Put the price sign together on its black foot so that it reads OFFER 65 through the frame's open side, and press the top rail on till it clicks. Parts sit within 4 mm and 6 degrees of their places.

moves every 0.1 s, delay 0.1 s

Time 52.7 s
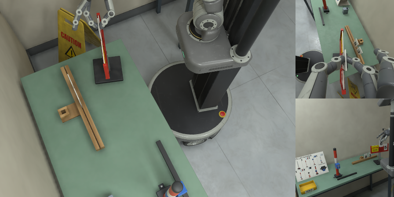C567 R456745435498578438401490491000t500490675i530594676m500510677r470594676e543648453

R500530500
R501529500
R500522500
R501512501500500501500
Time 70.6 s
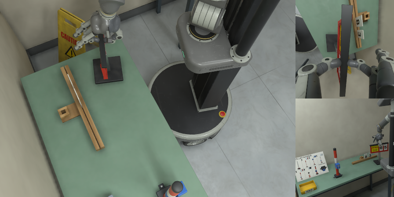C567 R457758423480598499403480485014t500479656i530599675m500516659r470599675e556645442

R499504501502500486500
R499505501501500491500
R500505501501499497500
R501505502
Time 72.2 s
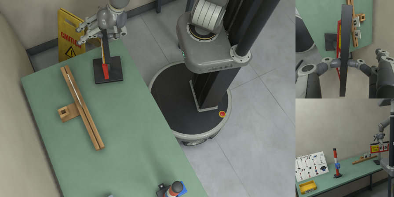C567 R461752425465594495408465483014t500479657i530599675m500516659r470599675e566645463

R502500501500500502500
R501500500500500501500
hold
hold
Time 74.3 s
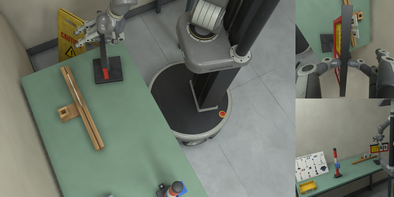C567 R458758423462592497409462487014t500479657i530599675m500516659r470599675e564645458

R497502500502500484500
R498501499502500484500
R499501500502500485500
R499502501502500487500
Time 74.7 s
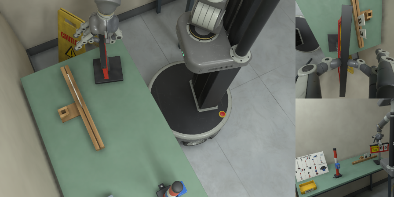C567 R458758424485599500402485486014t500479657i530599675m500516659r470599675e553646438

R499502501501499493500
R500501501500498498500
hold
R500501500500499500500
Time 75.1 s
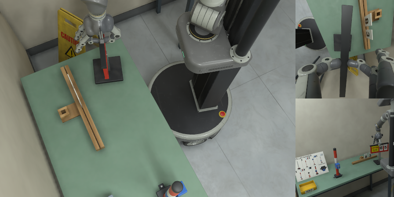C567 R458759424494600502401495484014t500479657i530599675m500516659r470599675e550647434

hold
hold
hold
R500502501
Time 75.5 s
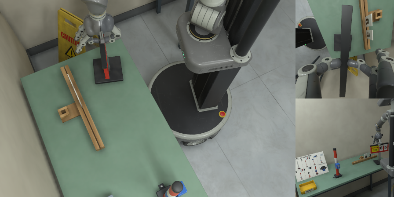C567 R458759424494600502402495484014t500479657i530599675m500516659r470599675e550647434

R500505500
R500507500
R500508501
R500508501
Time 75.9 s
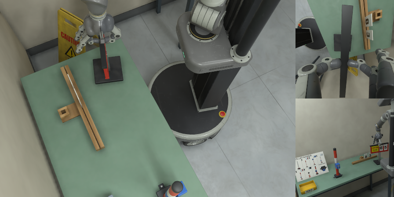C567 R458759424494600501401495484015t500479656i530599675m500517659r470599675e550647433

R500509501
hold
hold
R500508501
R501508501
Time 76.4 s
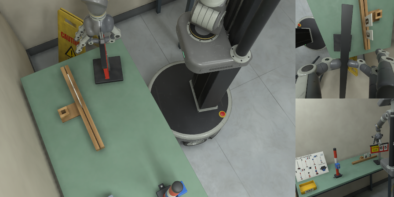C567 R457759424494600501402494484014t500479655i530599675m500516658r470599675e550647433

hold
hold
hold
R501509501
R501510501
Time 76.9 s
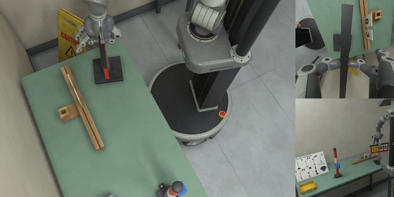C567 R457760424493600501402494484014t500479654i530599675m500516657r470599675e550647434

R501511501
hold
R500511501
hold
R501510501
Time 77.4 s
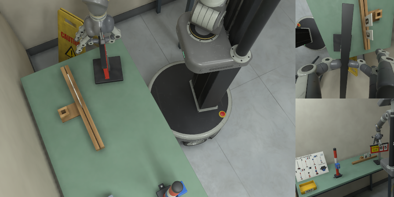C567 R457760424494600501402494484013t500480653i530599675m500517656r470599675e549647433

R501510501t500516495i500500499m500471484
hold
hold
R499499500t500516494i500496501
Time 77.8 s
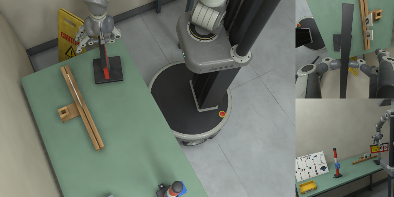C567 R457760424494600501402494484013t500480653i530598675m500517656r470599675e549647433

R500497501500500500500
R502493502499499505500m500470481
R505488502497499510500
R507488504496499514500
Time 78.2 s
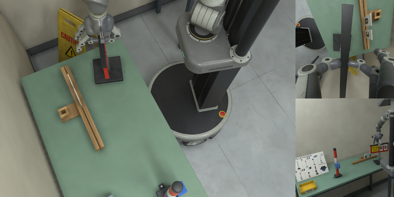C567 R457758424489599500402489483014t500479655i530595676m500516658r470599675e555646441

R507492505496498515500
R507495503496498513500
R506497502497499510500
R505499502498500507500
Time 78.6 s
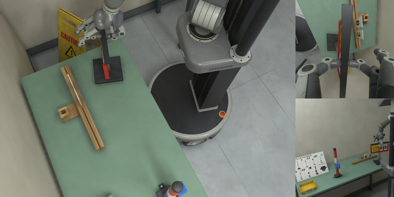C567 R460754426469595494407468482014t500479655i530595676m500516658r470599675e566645462

R503500501499500504500
R502500501
R502500501
hold
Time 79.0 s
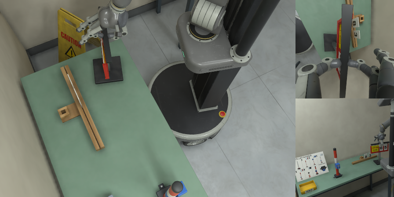C567 R461754426464593492409463483014t500479655i530595676m500516658r470599675e568645465

hold
hold
R498505499500500501500
R496509499501500502500
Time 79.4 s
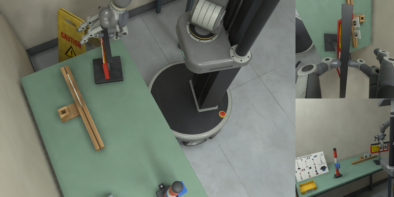C567 R462754426464593492409463482014t500479655i530595676m500516658r470599675e568645465

R496510499
R496508499500499500500
R497505500
R497502500500499500500
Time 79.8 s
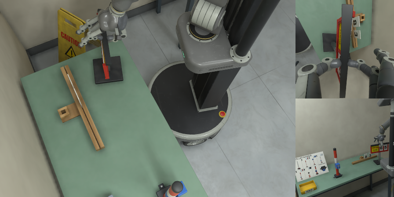C567 R460758426463593493409462482014t500479655i530595676m500516658r470599675e566645461

R498500498
R499500497
R499500497500501501500
R498500497
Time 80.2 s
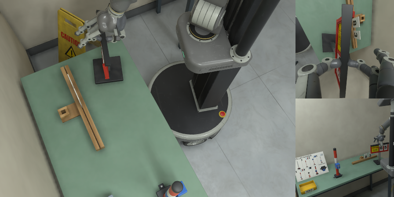C567 R459759425463593493409462481014t500479655i530595676m500516658r470599675e565645460

R497500499500502500500
R497500499500503500500
R498500500
R498500500500501499500
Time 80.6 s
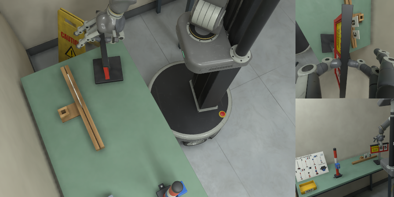C567 R458759424462592494409462484014t500479655i530595676m500516658r470599675e564645458

R498500501501501493500
R498501500502501487500
R498501499503500485500
R498501500503500485500
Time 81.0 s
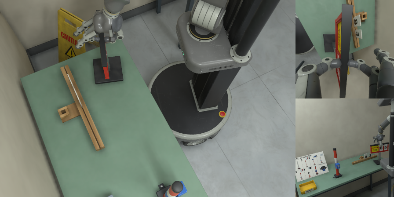C567 R457759425475597496405474485014t500479655i530595676m500516659r470599675e558645447

R499502501502500485500
R499502501501500487500e478508463
R500502500501500492500
hold
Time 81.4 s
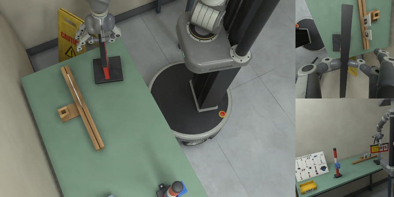C567 R457760425495600499401495484014t500479656i530595676m500516659r470599675e549647432

hold
R501501501
hold
hold
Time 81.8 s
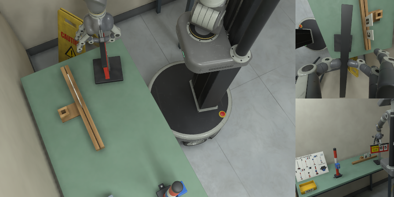C567 R457760425495600500401495484014t500479656i530595676m500516659r470599675e549647432

R500503501
R500505501
R501507500t500518490
R501508500
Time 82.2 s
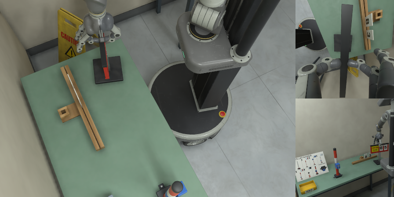C567 R457760425495600499401495484014t500479656i530595676m500516659r470599675e549648432

R501508500500499499500
hold
R501508501
R501509501
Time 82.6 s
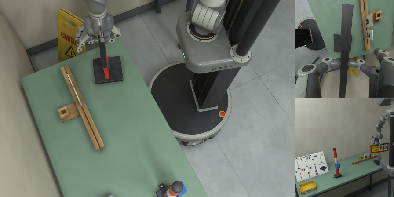C567 R457760425495600499402495483014t500479655i530595676m500516658r470599675e549648432

hold
Rt500517492m500471482
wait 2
R500509501
R500510501
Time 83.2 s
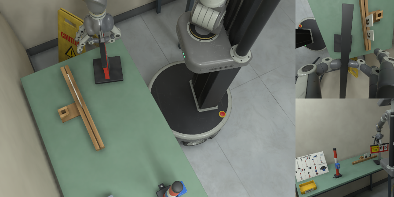C567 R457761425495600499402495483013t500480654i530595676m500516657r470599675e549648432

R500510500
R501510500
R501510501
R500511501
hold
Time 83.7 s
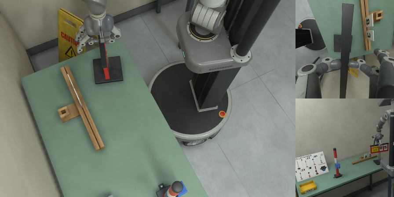C567 R457761425495600499402495483013t500480653i530595676m500517656r470599675e548648431

hold
R501510501t500516494m500471484
hold
hold
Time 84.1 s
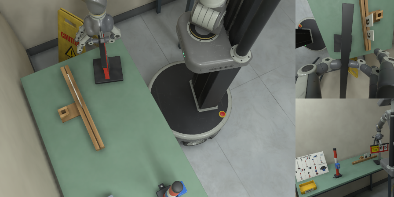C567 R457761425495600499402495483013t500480653i530595676m500517656r470599675e548648431

R500501500t500508498m500484494
R500501501t500500499m500498500
Rt500499499m500500499
R501503501t500498499m500501499
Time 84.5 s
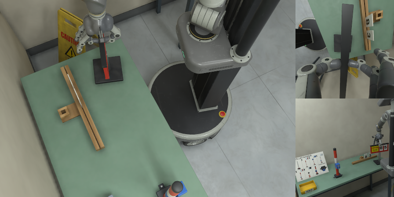C567 R457761425496600499402496483016t500478654i530595676m500518657r470599675e549648432

R501497500t500497501m500502500
R500490501t500492501i500509496m500509501r500507496
R501479501500500503500t500484507i500519490m500519505r500514491
R503470501499500506500t500485507m500517505r500519487
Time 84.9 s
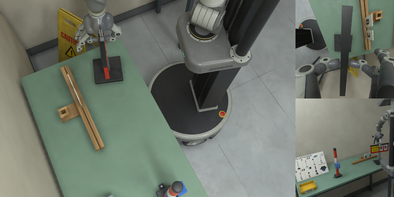C567 R457756425494600499402494483032t500471655i530602672m500526659r470605672e552647436

R506470502498500509500t500490505i500516489m500510504r500517487
R507475502497500511500i500513490r500512490
R507478501497500512500i500511492r500508494
R507479502498500512500e527504548
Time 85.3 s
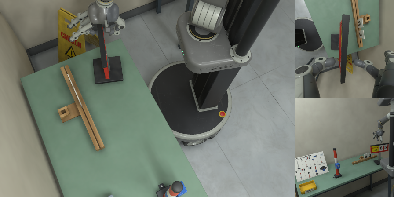C567 R460745425480598496403480484051t500462660i530619661m500536662r470621660e561644453

R508480502498500511500t500500501i500503497e527505536
R507485501498500508500i500501499e521504521
R504491500e513502508
R501495500500500501500r500501499e505501501
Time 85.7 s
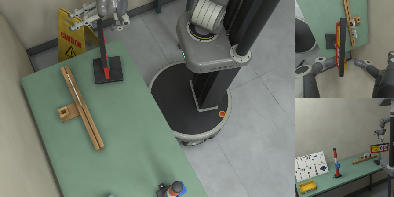C567 R463737426466594493408465485052t500461661i530625657m500536662r470624658e573647470

R501498500
hold
Rr500502498
hold
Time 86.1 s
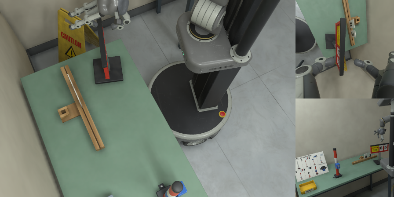C567 R463736426466594493408465485051t500461661i530625657m500536662r470623658e574647471

hold
R500500500
hold
hold
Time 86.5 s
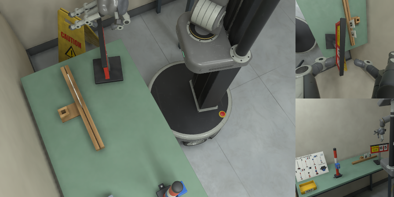C567 R463736426466594493408465485051t500461661i530625657m500536662r470623659e574647471

hold
hold
hold
hold
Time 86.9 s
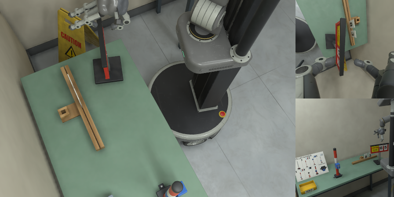C567 R463736426466594493408465485051t500461661i530625657m500536662r470623659e574647471

done
